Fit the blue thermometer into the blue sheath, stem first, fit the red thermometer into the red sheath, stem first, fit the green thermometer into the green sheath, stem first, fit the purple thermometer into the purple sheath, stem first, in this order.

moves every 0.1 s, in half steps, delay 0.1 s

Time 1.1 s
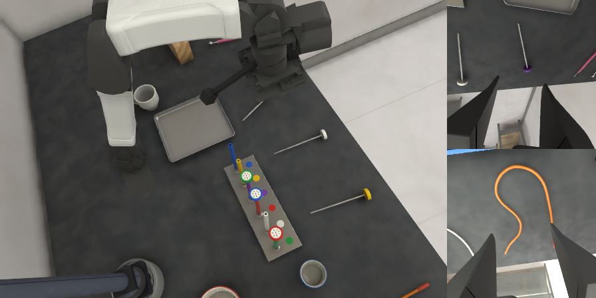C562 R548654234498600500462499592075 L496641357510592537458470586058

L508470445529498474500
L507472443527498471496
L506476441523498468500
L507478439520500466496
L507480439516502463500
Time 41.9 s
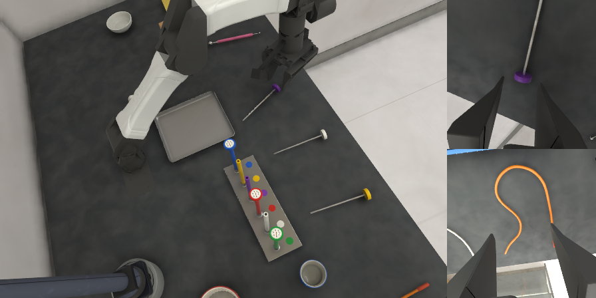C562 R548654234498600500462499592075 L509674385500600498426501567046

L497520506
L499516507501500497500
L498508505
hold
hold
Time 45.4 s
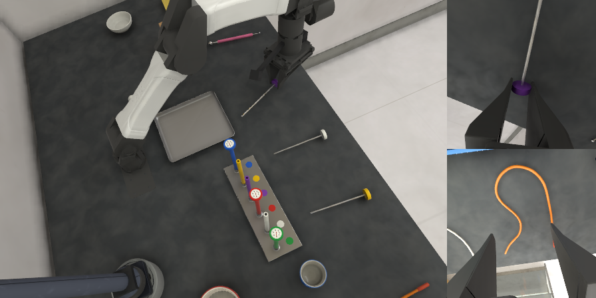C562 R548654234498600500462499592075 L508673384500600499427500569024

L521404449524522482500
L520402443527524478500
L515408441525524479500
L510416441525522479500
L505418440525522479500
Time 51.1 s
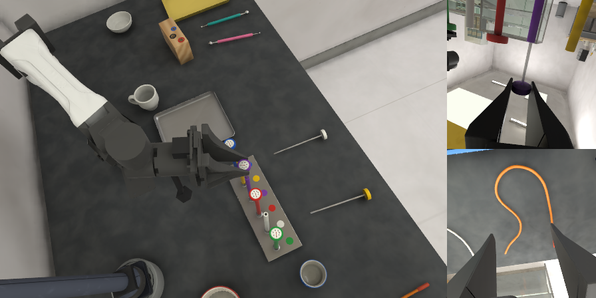C562 R548654234498600500462499592075 L490632308599512505493510599024

L503560501
L502546499
L500540500
L500540500
hold
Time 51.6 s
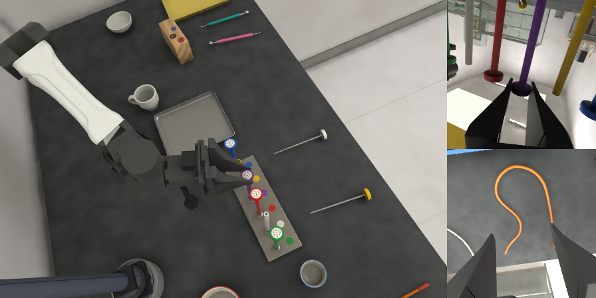C562 R548654234498600500462499592075 L490642308599511506493511599025

hold
hold
L498522501505502504511
hold
hold
L499512498502502503500
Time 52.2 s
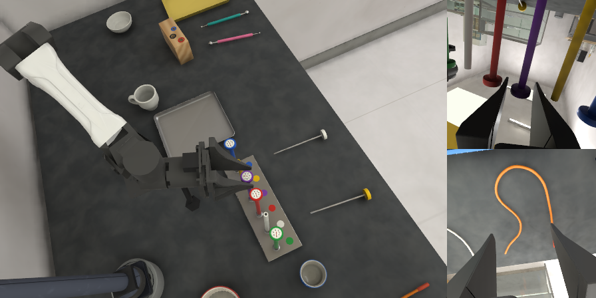C562 R548654234498600500462499592075 L491644308599511506493511599035

hold
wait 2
L490484499500500500500
L482456496497500499500
L475436496
L470428496
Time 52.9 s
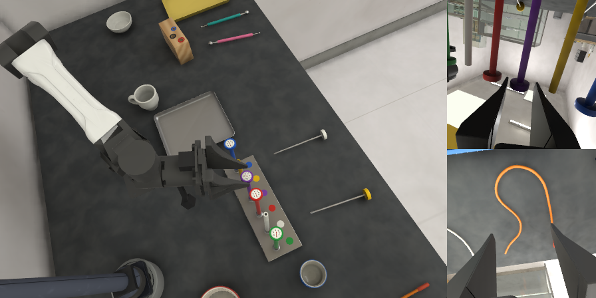C562 R548654234498600500462499592075 L488641308599512506492510599035

L464426505
L457426513496498498500
L458434519
L466450521
L479468516
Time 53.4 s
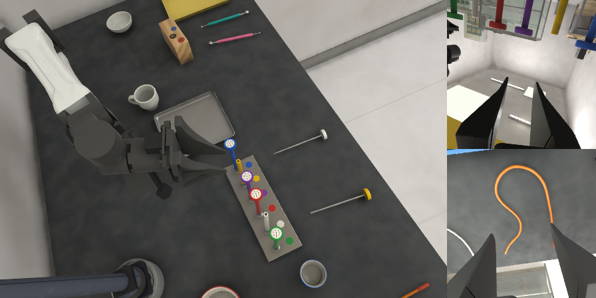C562 R548654234498600500462499592075 L479626310599511506493512599035

hold
L497488502
hold
hold
hold
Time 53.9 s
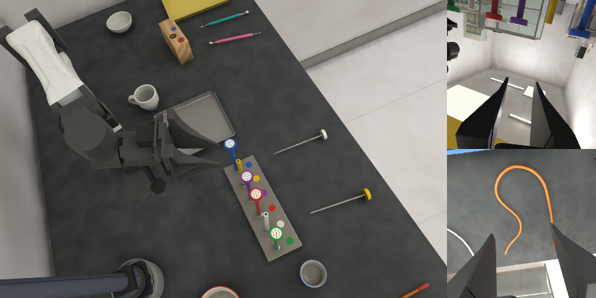C562 R548654234498600500462499592075 L478624311599511506492511599035

hold
hold
hold
hold
hold
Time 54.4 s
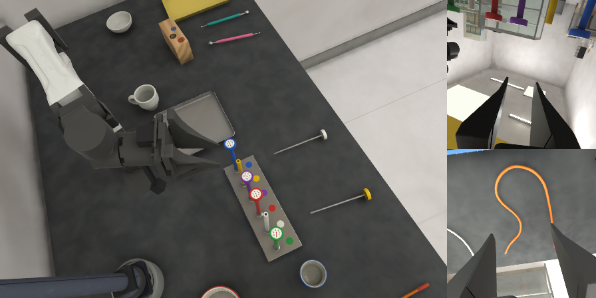C562 R548654234498600500462499592075 L478624311599511506492511599035

done
